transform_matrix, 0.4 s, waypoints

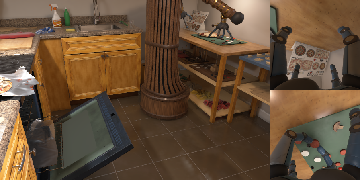R 488 -347 853, 0 0 -100, 100 4 0, 29, tips 0 -25 163, 136 0 165, 0 24 163, -137 0 165. L 686 301 947, 58 10 -81, -68 60 -41, 195, tips 0 110 179, 110 0 179, 0 -110 179, -110 0 179. Base. Camera -1848 -1466 1353, 61 66 -43, 74 -68 0
right matrix: -0.041 0.999 0.004 0.488 0.999 0.041 0.005 -0.347 0.005 0.004 -1.000 0.853; gripper: 0.029; thumb: 0.000 -0.025 0.163; index: 0.136 0.000 0.165; middle: 0.000 0.024 0.163; ring: -0.137 0.000 0.165
left matrix: -0.442 -0.685 0.579 0.686 -0.794 0.599 0.103 0.301 -0.418 -0.415 -0.809 0.947; gripper: 0.195; thumb: 0.000 0.110 0.179; index: 0.110 0.000 0.179; middle: 0.000 -0.110 0.179; ring: -0.110 0.000 0.179
base: 0.000 0.000 0.000

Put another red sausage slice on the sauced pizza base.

right matrix: 0.158 0.987 0.003 0.605 0.987 -0.158 0.002 -0.249 0.002 0.002 -1.000 0.888; gripper: 0.026; thumb: 0.000 -0.023 0.162; middle: 0.000 0.023 0.162
left matrix: -0.443 -0.685 0.578 0.687 -0.794 0.599 0.102 0.301 -0.416 -0.414 -0.809 0.946
